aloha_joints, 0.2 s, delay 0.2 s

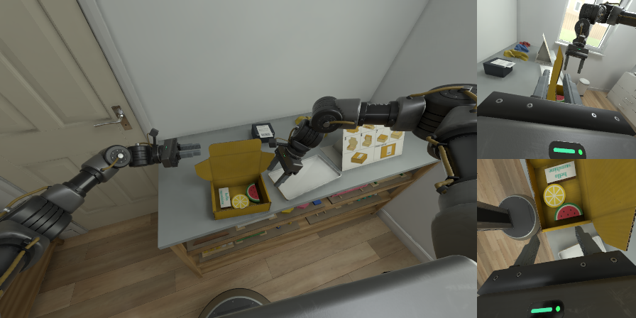R joints 96 46 -110 107 -54 11 -118, 503 -230 999, 0 40 -92, 100 0 0, 70. L joints 59 28 -62 67 -38 47 45, 619 46 1081, -2 -100 0, -100 2 3, 27. Torso joints 822. Base. Head -11 46. Camera 129 -15 1519, 68 -13 -72, -19 -98 0
[1.027, 0.481, -1.086, 1.176, -0.664, 0.828, 0.778, 0.25, 1.674, 0.809, -1.915, 1.863, -0.936, 0.199, -2.065, 0.64, 0.822, 0.000, 0.000, 0.000, -0.195, 0.807]

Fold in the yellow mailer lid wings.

[1.027, 0.482, -1.086, 1.177, -0.663, 0.829, 0.778, 0.25, 1.724, 0.780, -1.930, 1.478, -0.987, 0.519, -2.348, 0.57, 0.822, 0.000, 0.000, 0.000, -0.195, 0.807]
